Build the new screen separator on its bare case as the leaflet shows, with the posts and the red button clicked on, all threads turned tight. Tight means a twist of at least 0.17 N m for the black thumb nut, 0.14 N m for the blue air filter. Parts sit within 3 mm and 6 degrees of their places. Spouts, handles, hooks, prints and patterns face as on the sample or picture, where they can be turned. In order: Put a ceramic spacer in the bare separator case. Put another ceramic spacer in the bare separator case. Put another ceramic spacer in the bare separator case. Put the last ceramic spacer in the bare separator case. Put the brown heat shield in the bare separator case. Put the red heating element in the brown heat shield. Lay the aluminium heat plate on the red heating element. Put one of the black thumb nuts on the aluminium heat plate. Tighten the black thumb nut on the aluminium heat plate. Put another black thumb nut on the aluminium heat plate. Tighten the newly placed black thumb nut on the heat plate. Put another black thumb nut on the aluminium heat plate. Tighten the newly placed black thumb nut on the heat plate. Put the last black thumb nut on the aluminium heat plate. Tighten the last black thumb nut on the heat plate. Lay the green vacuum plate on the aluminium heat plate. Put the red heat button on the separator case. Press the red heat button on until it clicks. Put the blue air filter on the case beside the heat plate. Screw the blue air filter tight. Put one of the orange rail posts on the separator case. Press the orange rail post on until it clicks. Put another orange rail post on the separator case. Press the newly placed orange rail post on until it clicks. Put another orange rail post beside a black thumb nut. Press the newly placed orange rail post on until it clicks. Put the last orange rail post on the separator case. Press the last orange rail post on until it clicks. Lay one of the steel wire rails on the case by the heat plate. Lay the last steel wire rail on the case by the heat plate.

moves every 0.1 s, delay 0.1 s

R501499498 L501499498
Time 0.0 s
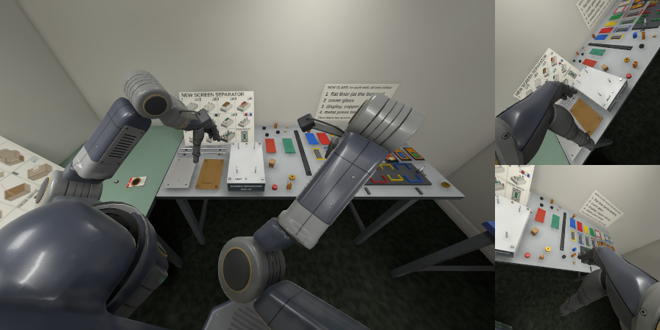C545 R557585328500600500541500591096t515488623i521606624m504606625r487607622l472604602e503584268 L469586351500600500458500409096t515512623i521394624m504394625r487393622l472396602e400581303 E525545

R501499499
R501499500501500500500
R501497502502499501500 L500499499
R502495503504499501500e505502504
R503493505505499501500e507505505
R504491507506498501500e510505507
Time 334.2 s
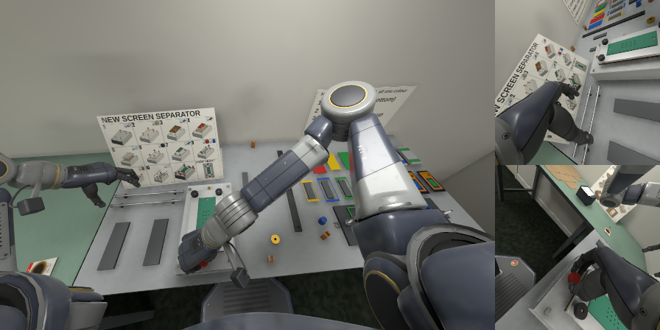C551 R470632266500600500407500464018t515529624i524561625m506562625r490542556l478542551e552552321 L403615310500600500431500428086t515504625i523403626m507403625r490460566l478461560e389606231 E494552

R501506499
R501506499
hold
hold
R501500499
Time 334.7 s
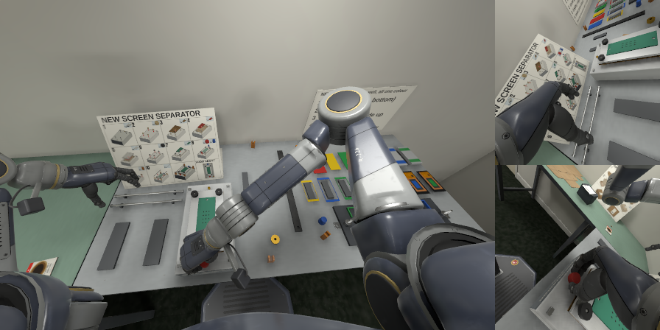C551 R470635266500600500407500464018t515529624i524561625m506562625r490542556l478542551e551554321 L403615310500600500431500428086t515504625i523403626m507403625r490460566l478461560e389606231 E494552

hold
Rt501514497i498493498m500494498
R501499499t500505499i499498499m500498499
R501498499t500499500i500501500m500501500
R501495499t500498500i500502500m500502500
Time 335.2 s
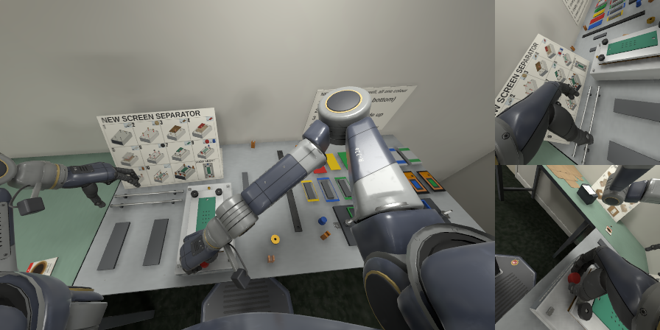C551 R470635266500600500407500464019t515528624i524562625m506563625r490542556l478542551e551554321 L403615310500600500431500428086t515504625i523403626m507403625r490460566l478461560e389606231 E494552

R501492499t500497500i500503500m500503500
R501490499t500497500i500503500m500503500
R501490499i500504500m500504500r500500501e499487498
R501494499t500499500r500498503l500498504e499489499
R501498499i500503500r500498506l500499503e499498499
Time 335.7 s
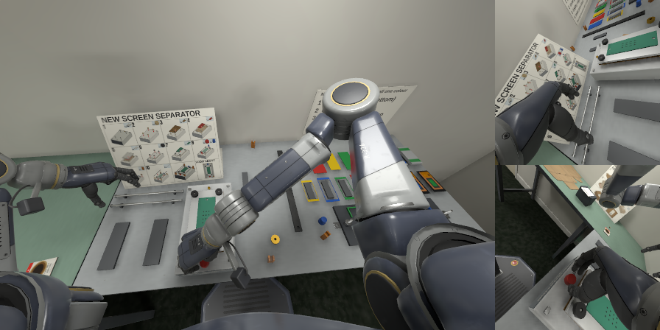C551 R470631266500600500407500464028t515524624i524567625m506567625r490542557l478542551e552550321 L403614310500600500431500428086t515504625i523403626m507403625r490460566l478461560e389606231 E494552

Rt500501500r500499504l500498506
hold
Rt500505500i500496500m500496500r500500505l501499504
Rt500512500i500488500m500489500
R501501499t500506499i499496500m500498499r500500503
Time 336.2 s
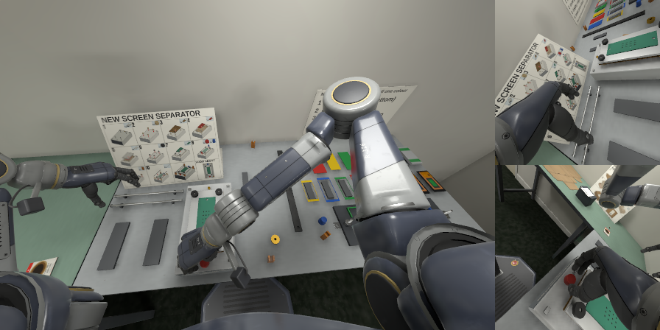C551 R470631266500600500407500464024t515527624i524567625m506566625r490540564l479539559e552550321 L403614310500600500431500428086t515504625i523403626m507403625r490460566l478461560e389606231 E494552

Rt502523492i498489496m500489495r500500499l500500499
R501501499t500503500i500496500m500496500r500500501l500500501
R501501499t502516494i499490497m500491497r500500499l500500499
R501501499t499491504i501503502m500502503r500500501l500500501
R501503499t500504499i499498499m500498499r500500499l501500500
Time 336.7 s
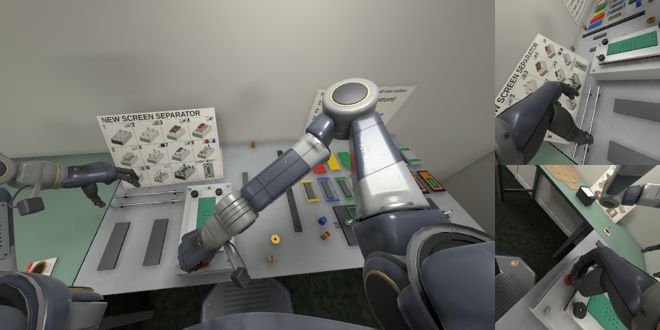C551 R470631266500600500407500464000t516543622i523555624m506556623r490540566l479539559e552550321 L403614310500600500431500428086t515504625i523403626m507403625r490460566l478461560e389606231 E494552

R501506499t500497501i500500501m500501501r500500497l501501497
R501507499t500502500i500499500m500499500r499500500l501500500
R502509500t500501500m500499500r500500499l500500499
R502512500i500499499r500501498l500500499
R502514500t501503500i499498499m500498500r500500497l500500497
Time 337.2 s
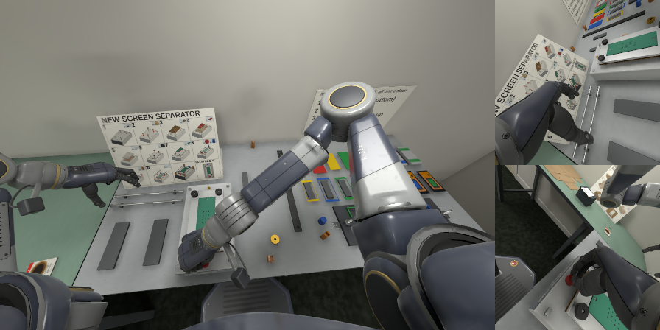C551 R470633266499600500407499464000t515544621i523555625m506555623r490540564l479539558e551552321 L403615310500600500431500428086t515504625i523403626m507403625r490460566l478461560e388607231 E494552

R502517500t501504499m500498500r500500497
R501519501i499497499r500500497l500501498
R501520501t502505499i500496499m500498500l501501498
Rt502507498m500498499r500501498
Rt502508498i499495498m500497499l500501498
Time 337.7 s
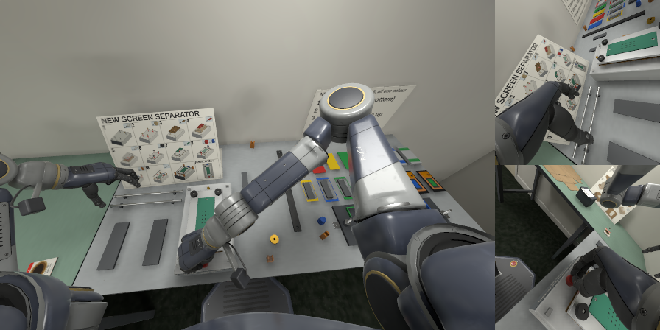C551 R469633266498600500407498464000t514544621i523555624m506553623r490541560l479540554e550553321 L402615310500600500431500428086t515504625i523403626m507403625r490460566l478461560e388607231 E494552

Rt502509498r500501498
R501519501t502510497m500496499
R501516501i499494498r500501499l500501499
R501512501t503511496i499493497r499501499
R501506501t503510497
R501499501t502508498i499495498m499497499r500501499l500500499e499494499
R501495501t502506498m499498499r500501499e500490499
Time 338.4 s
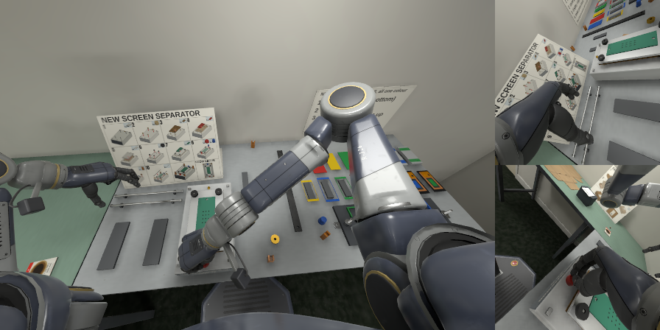C551 R470632266499600500407500464000t515546621i523555624m506552623r490542557l478542552e551552321 L403614310500600500431500428086t515504625i523403626m507403625r490460566l478461560e388606231 E494552

R501493500t501503499i499497499m500499499e501493499
R502495499t499490503i501502501m501504502r500498507l501498506
hold
hold
Rt500497501
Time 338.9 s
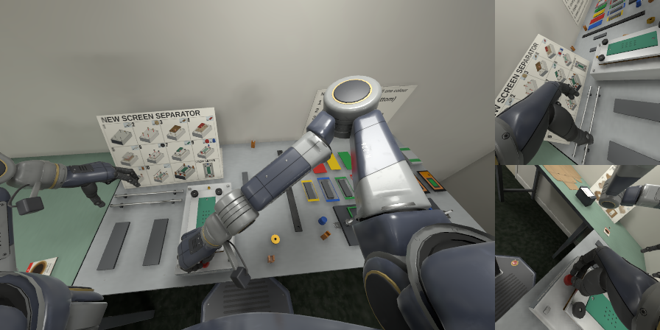C551 R470630266500600500407500464001t515540623i524556625m507556625r490541562l479540556e552549321 L403614310500600500431500428086t515504625i523403626m507403625r490460566l478461560e388606231 E494552

Rt500494500i500505500m500505500r500500502l500500502
R501501499t501487500i500514500m500513500r500500502
Rt500487500
R501501499m500508500r500499501
R501501499r500499501l500499501
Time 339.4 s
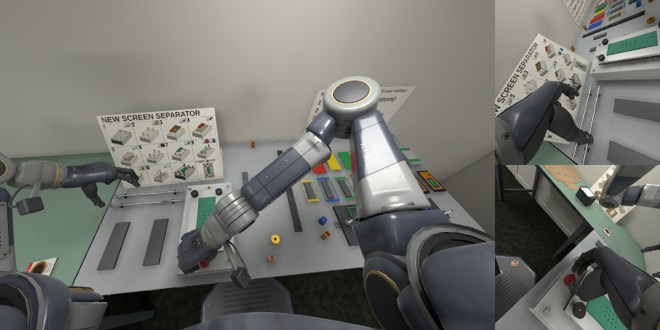C551 R471631266500600500407500464026t515527624i524568625m507567625r490541565l478540559e552549321 L403614310500600500431500428086t515504625i523403626m507403625r490460566l478461560e389606231 E494552

R501502499
R501502499
R501504499
R502507499l501500500
R502509500
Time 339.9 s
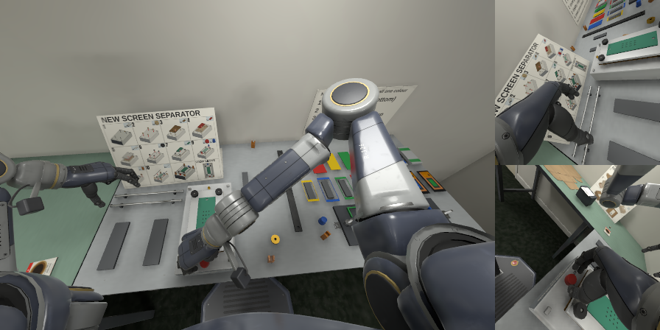C551 R470631266500600500407500464032t515523624i524570625m507570625r490540566l478539560e552551321 L403614310500600500431500428086t515504625i523403626m507403625r490460566l478461560e389606231 E494552

R502508500
R501505499
hold
R501500499
hold
